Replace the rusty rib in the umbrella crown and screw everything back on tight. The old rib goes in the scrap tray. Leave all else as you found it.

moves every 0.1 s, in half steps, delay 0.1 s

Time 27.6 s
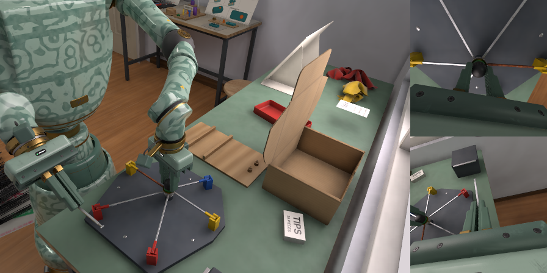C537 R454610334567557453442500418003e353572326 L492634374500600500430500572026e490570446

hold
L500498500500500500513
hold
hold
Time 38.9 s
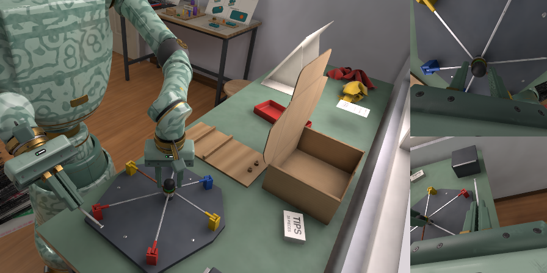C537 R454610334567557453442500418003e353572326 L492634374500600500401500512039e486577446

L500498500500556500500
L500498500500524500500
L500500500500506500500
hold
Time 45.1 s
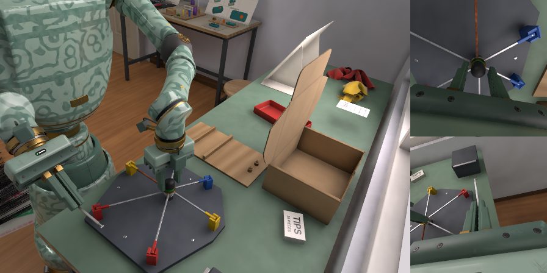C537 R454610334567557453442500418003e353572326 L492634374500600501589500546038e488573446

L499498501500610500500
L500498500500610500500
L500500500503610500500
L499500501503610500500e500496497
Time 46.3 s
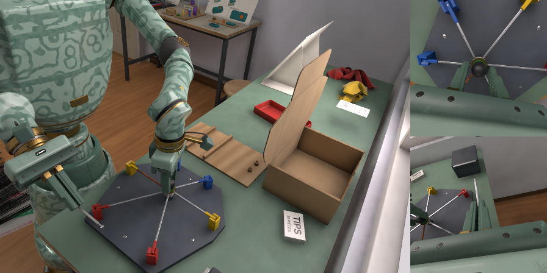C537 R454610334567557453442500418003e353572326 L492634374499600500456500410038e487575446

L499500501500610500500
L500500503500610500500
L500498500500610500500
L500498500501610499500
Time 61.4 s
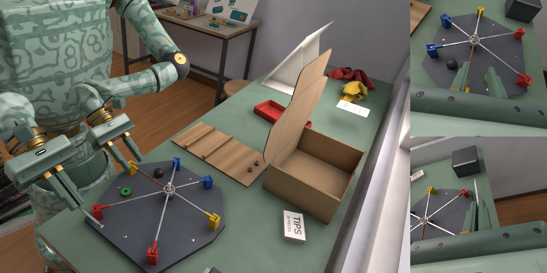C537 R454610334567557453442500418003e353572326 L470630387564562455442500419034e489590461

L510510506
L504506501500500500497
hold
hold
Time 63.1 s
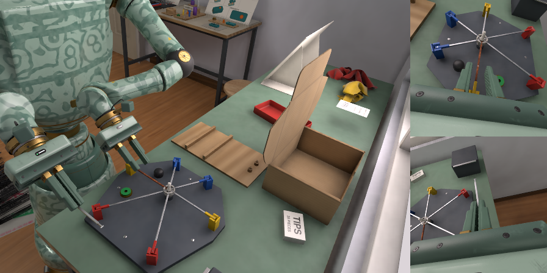C537 R454610334567557453442500418003e353572326 L473634388563563455442500419025e490589462

L508518494
L507514495
L504508498
hold
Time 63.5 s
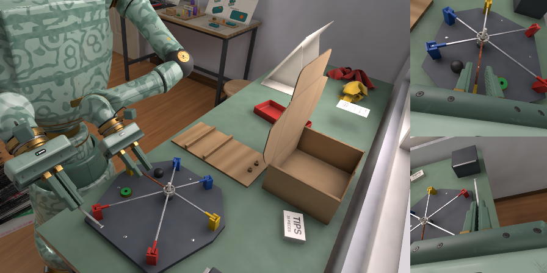C537 R454610334567557453442500418003e353572326 L475637386564562455442501419025e490589461

L500500500
L500500500500500500475
hold
hold
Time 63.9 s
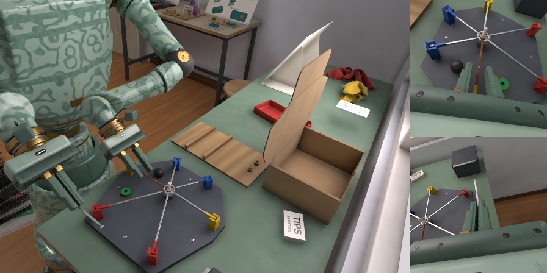C537 R454610334567557453442500418003e353572326 L475638386564562455442501419004e490589461

hold
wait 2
L499494501
L499490501
L499482501
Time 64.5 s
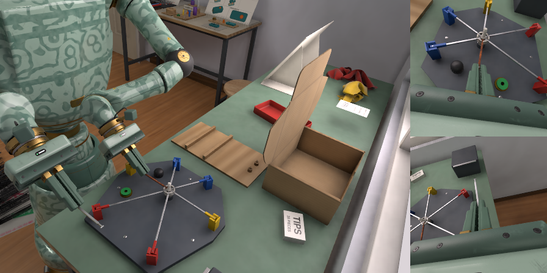C537 R454610334567557453442500418003e353572326 L475637386564562455442501419003e490589461

L499472501
L497460503
L495454503e504492498
L495460503e503494497
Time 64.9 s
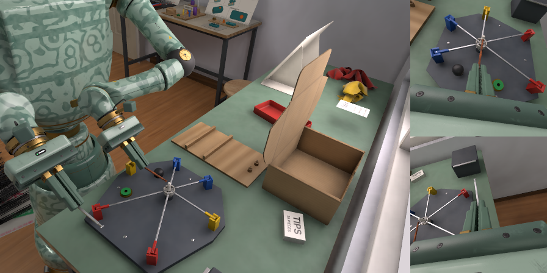C537 R454610334567557453442500418003e353572326 L474629387564563455442501419003e491587461

L495472503e501498499
L497486503
hold
hold
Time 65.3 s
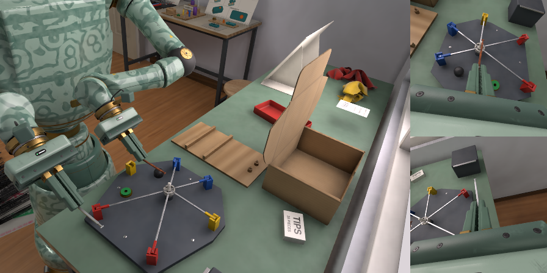C537 R454610334567557453442500418003e353572326 L474625387564562455442501419003e491587461

R504502511 L507496507
R507504525 L518492519
R514510547 L536486535
R521516570 L553480549500498500500
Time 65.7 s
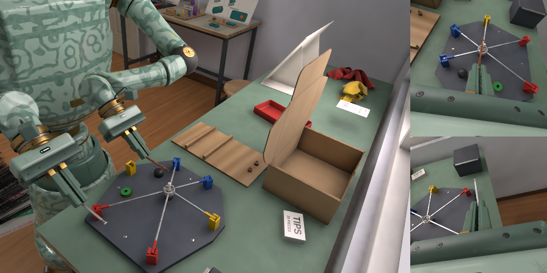C537 R455611338567557453442500418003e355574326 L477624390564562455441501419003e493586463

R527520588 L565474563
R530522596 L572470569
R530524599 L577472573e551446590
R532524600 L577478573500498500500
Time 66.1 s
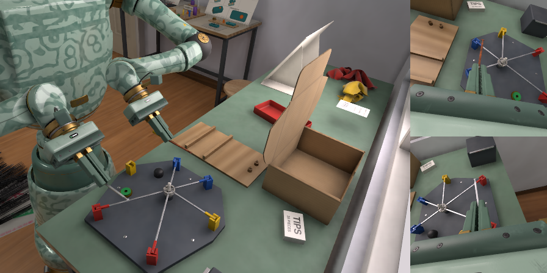C537 R461616357567558453442500418003e369588333 L491618404564562455442501419003e503580479

R530524602501500501500 L577486573501496501500
R530524599 L578494575501494501500
R528524589e554542569 L580500576500492500500
R526528576 L580506576500492500500
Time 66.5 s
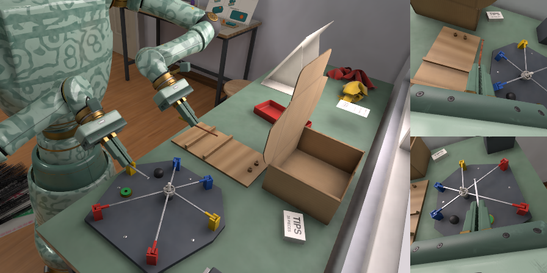C537 R469622381566558453442500419003e386605353 L511616422565563458445501416003e511567506

R523532550 L580508576501492501500
R517534526 L580508576501492501500
R512532508 L578508575501492501500
R510530498 L580508576501490501500
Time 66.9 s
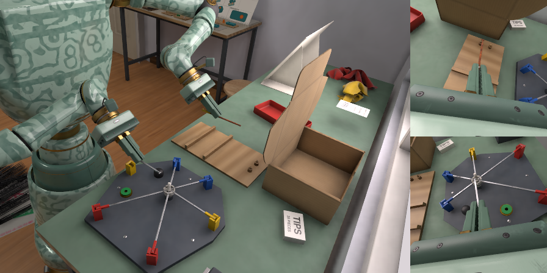C537 R473630388566558453442500419003e391607359 L528618438567564462451501413003e507560526

R505522494 L578508577500490503500
R502512494 L578506577499492501500
R501504499 L578506575500492500500
L578508575501492501500e478478540
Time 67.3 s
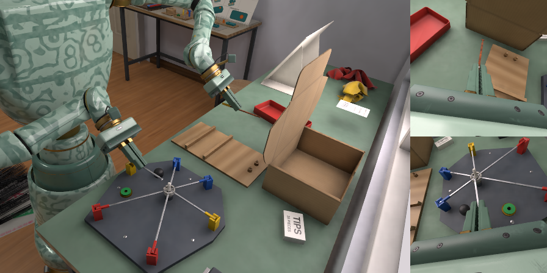C537 R474633387566558453442500418003e391607358 L546620455569565467456500410003e501555539

L580508576501492501500e481478534
L578506577500492500500
L578506577500490500500
L577508576501490501500
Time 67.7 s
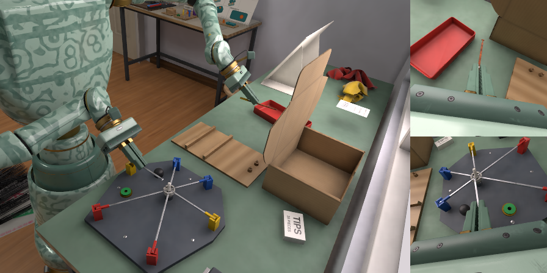C537 R474633387566558453442500418003e391607358 L563622472570565471462500407003e497552545

L575510572501492501500
L571512565501492501500
L560516550
L545518534500496500500
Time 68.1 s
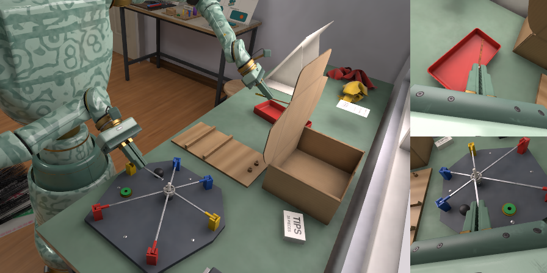C537 R474633387566558453442500418003e391607358 L577624485571566475467500406003e497552546

L526516515
L513512503
hold
hold
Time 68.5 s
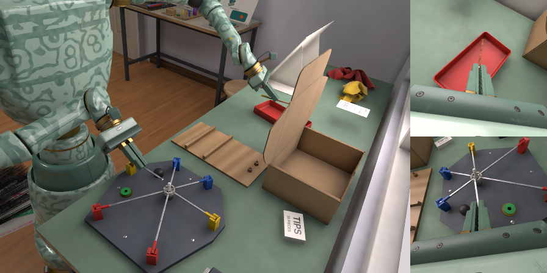C537 R474633387566558453442500418003e391607358 L583628488571566476468500405003e499553543

hold
L501506499
L505514497
L510526495
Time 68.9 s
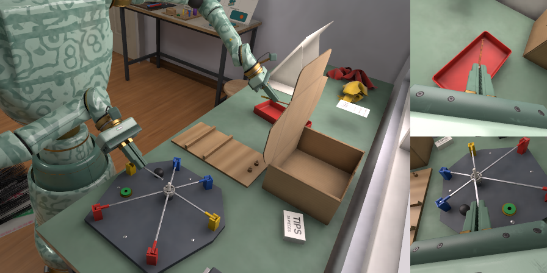C537 R474633387566558453442500418003e391607358 L583629487571566476468500405003e499554542

L515536492
L518542492500502500500
L519544490
L517540493
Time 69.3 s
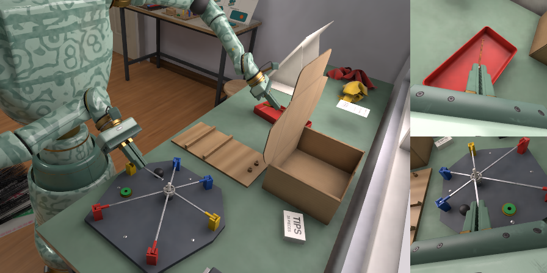C537 R474633387566558453442500418003e391607358 L587639486571566475467500406003e503559535

L510534495
L504526498
L503520500
L501512499
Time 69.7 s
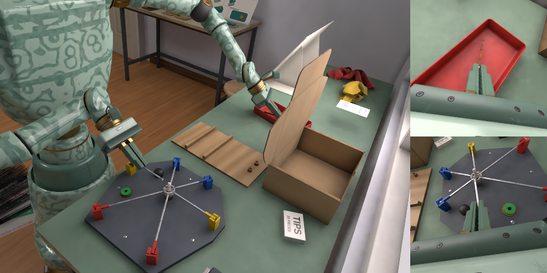C537 R474633387566558453442500418003e391607358 L589645485571566475467500405003e504564531

L500506500501500501517
hold
L500502500
hold
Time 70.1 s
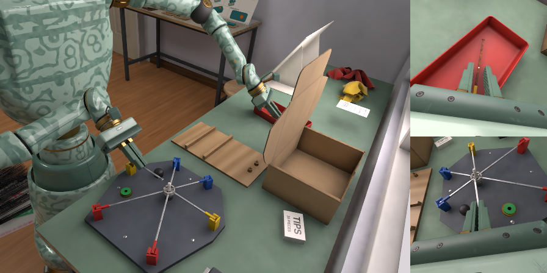C537 R474633387566558453442500418003e391607358 L589646485570567476467500405020e504564530

hold
hold
R501502499
R504504496
R509504490
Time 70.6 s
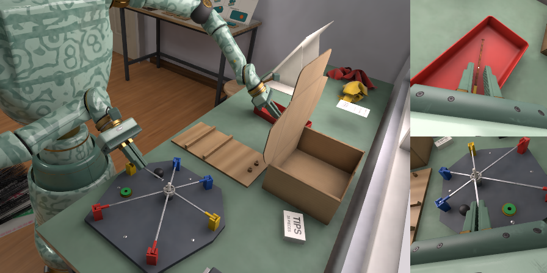C537 R474634387566558453442500419003e391607357 L589646485570567476467500405020e504564530

R512506487499500499500
R511508491
R507510495
R503508497
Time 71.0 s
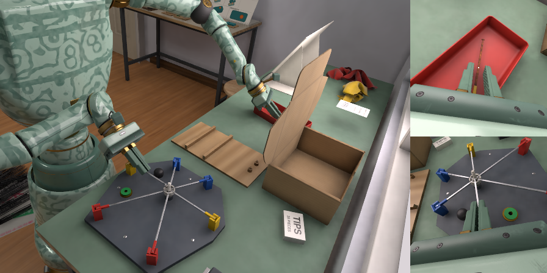C537 R476635385567558453442500419003e392606356 L589646485570567476467500405020e504564530

R501508499
R500510500
R500510500
R499508501
